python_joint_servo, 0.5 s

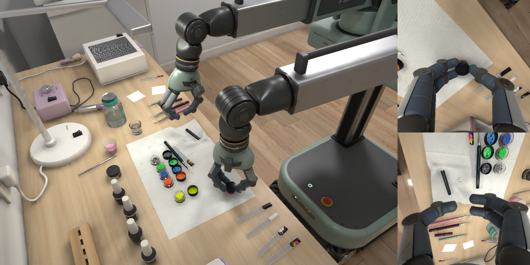R joints 0 93 213 1 -79 -6, 742 -166 77, 24 2 -97, 97 9 24, 19, tips 0 -20 130, 12 17 131, -12 17 131. L joints -8 89 262 0 -89 -43, 726 77 25, 0 0 -100, -63 78 0, 16, tips 0 17 145, 12 -17 146, -12 -17 146. Torso joints 535. Camera 969 418 602, -31 -65 -69, -88 48 -6
right.servo_j([0.003, 1.618, 0.213, 0.026, -1.374, -0.100])
right.gripper.move(0.019)
right.move_thumb(0.000, -0.020, 0.130)
right.move_index(0.012, 0.017, 0.131)
right.move_middle(-0.012, 0.017, 0.131)
left.servo_j([-0.135, 1.548, 0.262, 0.003, -1.546, -0.754])
left.gripper.move(0.016)
left.move_thumb(0.000, 0.017, 0.145)
left.move_index(0.012, -0.017, 0.146)
left.move_middle(-0.012, -0.017, 0.146)
torso.move(0.535)

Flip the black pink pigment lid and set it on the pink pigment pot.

right.gripper.move(0.017)
right.move_thumb(0.000, -0.018, 0.130)
right.move_index(0.012, 0.016, 0.131)
right.move_middle(-0.012, 0.016, 0.131)
left.servo_j([-0.136, 1.541, 0.266, -0.003, -1.544, -2.062])
left.gripper.move(0.002)
left.move_thumb(0.000, -0.004, 0.135)
left.move_index(0.012, -0.001, 0.140)
left.move_middle(-0.012, 0.000, 0.139)
